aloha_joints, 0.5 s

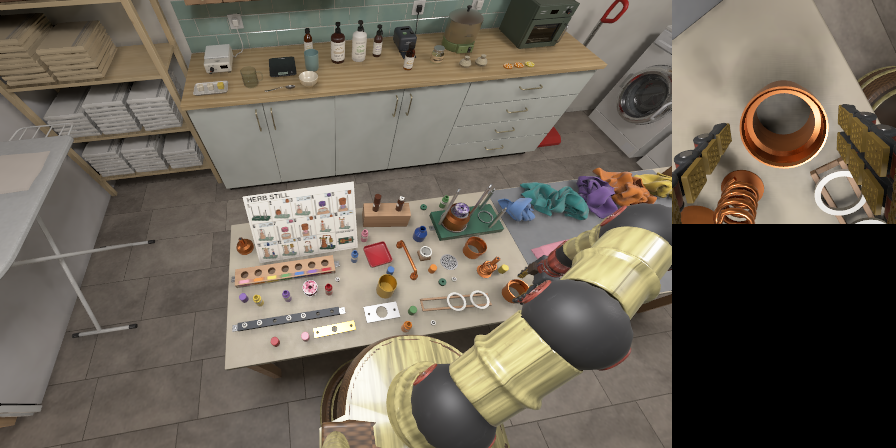R joints 55 47 33 71 0 29 -121, 386 -518 874, -1 1 -100, -91 41 1, 97. Torso joints 417. Base. Camera 46 181 1895, 54 -2 -84, -3 -100 0
[0.967, 0.821, 0.583, 1.236, -0.009, 0.508, -2.113, 0.74, 0.417, 0.000, 0.000, 0.000]

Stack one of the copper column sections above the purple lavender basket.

[0.967, 0.846, 0.587, 1.222, -0.011, 0.494, -2.110, 0.52, 0.417, 0.000, 0.000, 0.000]
